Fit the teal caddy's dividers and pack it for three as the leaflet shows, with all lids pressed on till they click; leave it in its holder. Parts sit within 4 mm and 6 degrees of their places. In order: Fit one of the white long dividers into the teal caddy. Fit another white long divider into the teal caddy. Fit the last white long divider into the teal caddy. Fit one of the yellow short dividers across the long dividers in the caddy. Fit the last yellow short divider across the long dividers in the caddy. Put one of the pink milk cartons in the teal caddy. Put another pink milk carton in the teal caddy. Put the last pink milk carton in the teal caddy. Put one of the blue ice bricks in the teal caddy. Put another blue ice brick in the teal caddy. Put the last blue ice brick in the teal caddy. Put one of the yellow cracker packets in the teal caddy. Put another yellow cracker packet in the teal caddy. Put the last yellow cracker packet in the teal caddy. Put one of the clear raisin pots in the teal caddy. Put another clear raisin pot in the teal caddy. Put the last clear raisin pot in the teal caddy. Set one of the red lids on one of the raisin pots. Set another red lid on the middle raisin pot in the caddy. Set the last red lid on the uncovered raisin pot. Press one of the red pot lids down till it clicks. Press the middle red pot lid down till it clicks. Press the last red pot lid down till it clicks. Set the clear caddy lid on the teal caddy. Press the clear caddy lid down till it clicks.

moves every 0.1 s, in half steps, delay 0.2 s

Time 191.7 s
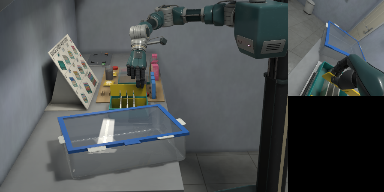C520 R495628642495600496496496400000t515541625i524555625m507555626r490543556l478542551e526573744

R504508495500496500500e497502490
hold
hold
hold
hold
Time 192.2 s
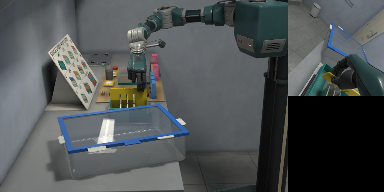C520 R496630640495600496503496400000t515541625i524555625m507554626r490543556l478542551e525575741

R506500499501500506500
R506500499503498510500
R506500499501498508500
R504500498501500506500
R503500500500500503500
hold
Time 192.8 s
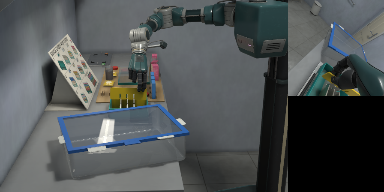C520 R496631640490599497504497400000t515541625i524555625m507554626r490543556l478542551e525574741

hold
hold
R503506500
R503512500500498497500
R503518500
R503520500500500500500
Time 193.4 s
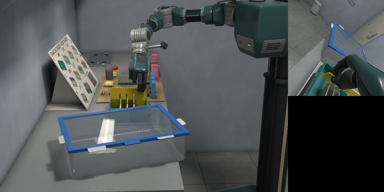C520 R496632640490599497504497400000t515541625i524555625m507554626r490543556l478542551e525575741

R506516499
R508508499
R504506498500500500500
R501508498500500497500
R498512499500500493500
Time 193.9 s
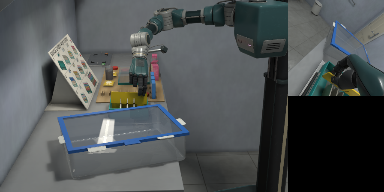C520 R496635640491600497504497400000t515541625i524555625m507554626r490543556l478542551e525576741

R498514499502500491500
R498514499
R501510498
R503504500
hold
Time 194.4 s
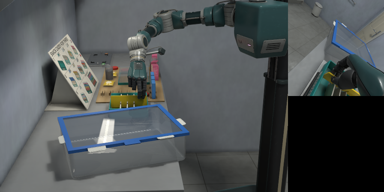C520 R496639640496600497504497400000t515541625i524555625m507554626r490543556l478542551e525579740

hold
hold
R501508498
R501516498498500499500
R501520498
R504520498e499506494
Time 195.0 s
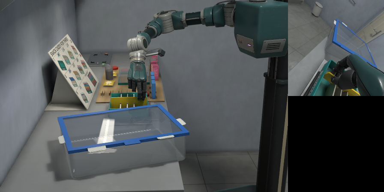C520 R495641640496600497504497400000t515541625i524555625m507554626r490543556l478542551e525580739

R504520498
R502518497
R503516500
R503510500
hold
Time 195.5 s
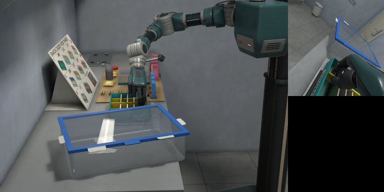C520 R496646640496600496504496400000t516541625i524555625m507554626r490543556l478542551e525582739

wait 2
Rt501510496i499495498m499494497
Rt501500500i500499500m500499500
Rt500499500i500501500m500501500
Rt500499500i500502500m500502500
Rt500499500i500503500m500503500
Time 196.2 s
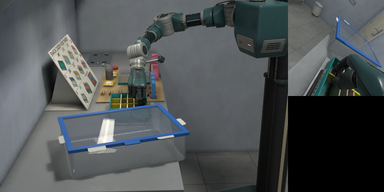C520 R496647640496600496504496400000t516540625i524555625m507555626r490543556l478542551e525582739

Rt500498500i500503500m500503500
Rt500494500i500506500m500505500r500499504l500500502
Ri500503500l500499503
Rm500502499r500498507l501498506
Rt499499499
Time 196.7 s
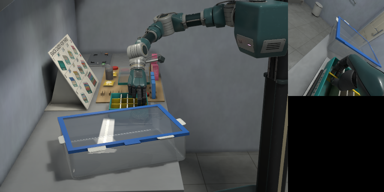C520 R496647640496600496504496400008t516536625i524559625m507559626r490543556l478542551e525582739

Rr500500503l500500503
Rr500500502l500500502
Ri499500500r500500502l500500502
hold
Rr500500502
R503486500t500493500i500506500m500506500r500499501l500499501
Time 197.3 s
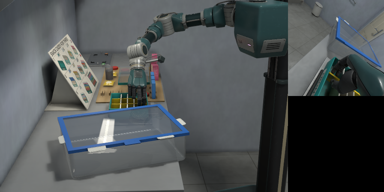C520 R496647640496600496504496400013t515533624i523561625m507561625r490541565l479540559e525582739

R503462500t500488500i500512500m500512500
R505440516500506500500t500483500i500516500m500517500
R508432546500516500500t500485500i500515500m500515500
R510446577500526500500e529460581
R514472595501532498500
R517490605500536497500
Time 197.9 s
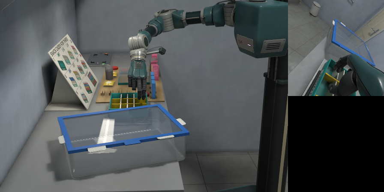C520 R496637645496600497499497400045t515517624i523577625m507577625r490540566l478539560e527577745

R516496606500536497500
R516498606501536498500
R516498606501536498500
R516496606501536498500
R516496606501538498500
